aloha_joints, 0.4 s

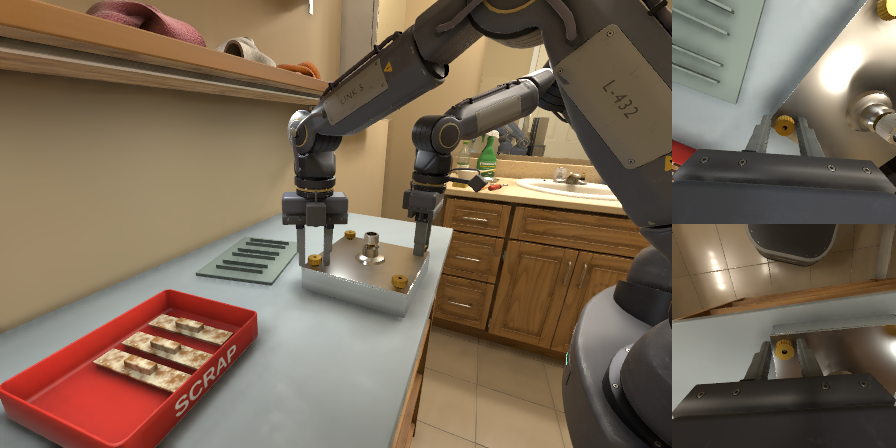R joints -10 50 35 89 -46 70 -133, 454 27 59, 0 0 -100, -27 96 0, 34. L joints -16 44 -24 75 -4 63 139, 565 226 58, 0 0 -100, -66 -76 0, 34. Torso joints 462. Base. Camera 185 593 301, 63 -71 -31, -74 -68 3
[-0.277, 0.760, -0.422, 1.317, -0.068, 1.096, 2.422, 0.31, -0.173, 0.875, 0.619, 1.548, -0.802, 1.214, -2.319, 0.31, 0.462, 0.000, 0.000, 0.000]

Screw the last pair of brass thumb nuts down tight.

[-0.319, 0.774, -0.497, 1.316, -0.006, 1.097, 2.696, 0.21, -0.140, 0.896, 0.673, 1.547, -0.842, 1.239, -2.609, 0.21, 0.462, 0.000, 0.000, 0.000]
